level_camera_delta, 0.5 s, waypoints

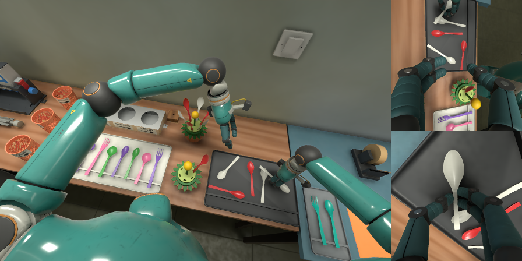R 373 720 230, -1 100 0, -72 0 -69, 4, tips 0 -13 146, 12 9 146, -12 8 147. L 138 496 293, 35 87 -34, -24 -27 -93, 35, tips 0 27 146, 12 -26 147, -12 -26 147. Base. Camera 1588, 4 84 54, 100 -5 0

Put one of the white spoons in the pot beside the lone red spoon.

R497471499497509503496t500510496i500494498m500493497 L503500499496493499501t500500500i500500500m500500500
